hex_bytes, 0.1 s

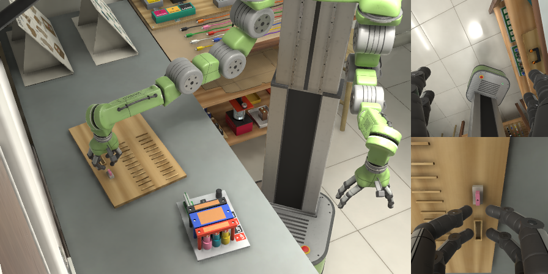R -361 1341 1268, -11 98 17, -85 0 -53, 17, tips 18 -17 147, 18 16 146, -18 17 146, -18 -17 146. L 467 1254 1017, 0 100 0, -100 0 0, 126, tips 18 74 147, 18 -74 147, -18 -74 147, -18 74 147. Base. Camera 1415, -1 70 72, 100 1 0

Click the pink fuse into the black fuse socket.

80A80283480C800837DE2800800800800800800800800800800800800800800800800800800000800800800800800800800800800800800800800800800
